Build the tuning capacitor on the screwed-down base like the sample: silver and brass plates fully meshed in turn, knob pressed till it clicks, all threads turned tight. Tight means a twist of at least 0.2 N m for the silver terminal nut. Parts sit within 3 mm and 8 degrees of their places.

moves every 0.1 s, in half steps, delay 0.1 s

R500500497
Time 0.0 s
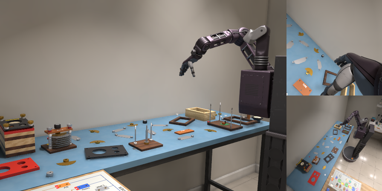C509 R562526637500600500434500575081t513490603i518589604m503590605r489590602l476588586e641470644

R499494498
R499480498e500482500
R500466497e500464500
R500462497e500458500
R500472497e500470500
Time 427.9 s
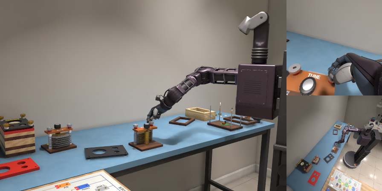C509 R508586589460590484463499593006t525540597i521557605m505561605r491534549l482534544e582525617

R514498488501434497500t477452503i499503500l500499504
R514504492501420497500t478456500l500500502e543488547
R497504504500418500500t494494499r500500502l501500501e538482538
R493504504499418498500t506516502r500500502l501500501
R496500500500422500500t508521503i500501500e510460506
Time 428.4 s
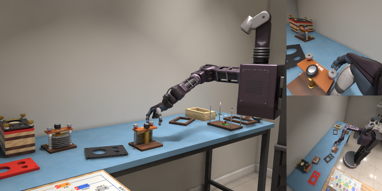C509 R510586587477591465417500556055t505496602i520563605m505564605r491534554l482533548e591521626

R497494499499450503500t506515501l500500501
Rt503507500l500500501
hold
hold
Rt501504500i500495500m500495500
R499500498
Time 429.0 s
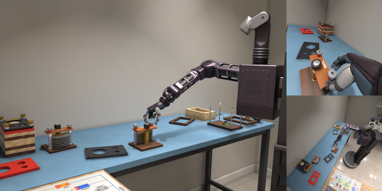C509 R510586587487590459405500530036t512515604i520564605m505564605r491534555l482533550e591516626

Rt500504500i500495500m500494500
R501500497t500504500i500495500m500494500
Rt500504500i500495500m500494500
Rt500504500i500495500m500494500
R501498497t500504500i500495500m500499499
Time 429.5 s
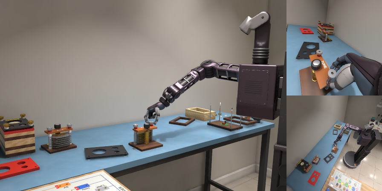C509 R509586587487590459405500530022t513521604i520555605m505555606r491534555l482533550e591517626

Rt500499500i499499500m500498499
R503498496502510499500t502520494i498490497m499489495r500500499l500500499
R503498496502520499500t505537482i497481492m499479490r500500497l500500498
R503498498500526500500t505540479i497479491m499478489l501500498
R502498499500524500500t505535482i496481492m501481490l501501498
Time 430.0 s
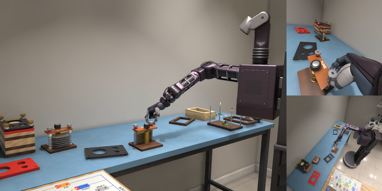C509 R510586587483591461409501541013t512525603i522552605m501549604r492534553l482533548e591519627

R500496500501516502500t506537479i494478490m503483490r500500498l501501498
Rt507540475i493476488m502480488r500500498
Rt509543470i496471485m502477485r500500498l500500498
Rt508545468i494470484m500476484r500500498l500500498
Rt511544468
Rt515544468
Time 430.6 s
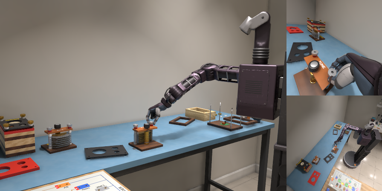C509 R510586587480591463412501547013t512526603i521554606m504551605r492534550l482534545e592521627

hold
hold
Rt505542469i494472484m500478485
R509490492t500517481i495476485m500482486r500501499
Rt497511487
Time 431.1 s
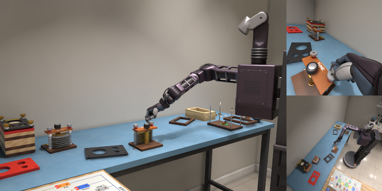C509 R508587588480591463412500548000t530560584i519545602m504541602r492534550l482534544e591521626

Rt496509489
Rt495507491
hold
Ri497479487
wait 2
R517488493
R519490496
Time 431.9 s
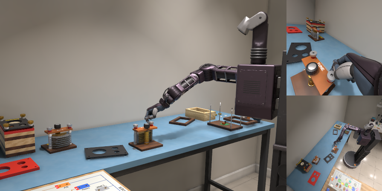C509 R508587588480591463412500548000t529563581i518545603m504542602r492534549l482534544e591521627

R520492498
R520492498
hold
hold
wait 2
R520492498
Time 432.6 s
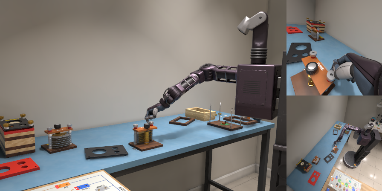C509 R508587588480591463412500548000t529563581i518546603m504542602r492534549l482534544e592521627

R521492500
R522492502
R523492503
Rm499486488
hold
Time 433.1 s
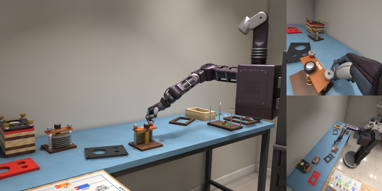C509 R510586590479591463412499548000t528563580i518547603m504527590r492534549l482534544e593521628

hold
hold
hold
hold
hold
